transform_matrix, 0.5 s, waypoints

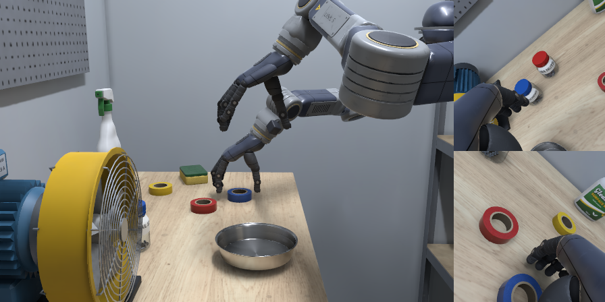R 556 -202 33, 0 0 -100, 100 0 0, 79, tips 14 -1 125, 21 93 126, 4 93 126, -13 91 122, -28 91 108. L 512 38 238, 0 0 -100, -100 0 0, 96, tips 15 12 123, 21 -106 124, 4 -106 125, -13 -107 122, -28 -104 102. Camera 511 935 396, 6 -97 -23, -100 -6 -1
right matrix: 0.001 1.000 -0.002 0.556 1.000 -0.001 -0.003 -0.202 -0.003 -0.002 -1.000 0.033; gripper: 0.079; thumb: 0.014 -0.001 0.125; index: 0.021 0.093 0.126; middle: 0.004 0.093 0.126; ring: -0.013 0.091 0.122; little: -0.028 0.091 0.108
left matrix: 0.000 -1.000 -0.003 0.512 -1.000 0.000 0.002 0.038 -0.002 0.003 -1.000 0.238; gripper: 0.096; thumb: 0.015 0.012 0.123; index: 0.021 -0.106 0.124; middle: 0.004 -0.106 0.125; ring: -0.013 -0.107 0.122; little: -0.028 -0.104 0.102

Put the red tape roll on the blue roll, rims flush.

right matrix: 0.000 1.000 -0.001 0.613 1.000 0.000 0.001 -0.143 0.001 -0.001 -1.000 0.062; gripper: 0.092; thumb: 0.015 -0.007 0.124; index: 0.021 0.100 0.126; middle: 0.004 0.099 0.125; ring: -0.013 0.099 0.122; little: -0.028 0.100 0.104
left matrix: 0.000 -1.000 -0.002 0.512 -1.000 0.000 0.002 0.039 -0.002 0.002 -1.000 0.238
